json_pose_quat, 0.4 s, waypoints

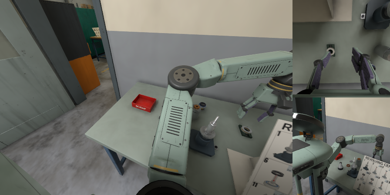R 699 -270 142, -1 0 -100, 0 100 0, 62. Base. Camera 234 36 480, 71 33 -62, 42 -91 0
{"arm": {"position": [0.699, -0.270, 0.142], "rotation": [0.005, -0.001, -1.000, -0.002], "gripper": 0.062}, "base": [0.000, 0.000, 0.000]}

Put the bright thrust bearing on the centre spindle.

{"arm": {"position": [0.728, -0.322, 0.077], "rotation": [0.000, -0.001, -1.000, 0.000]}}
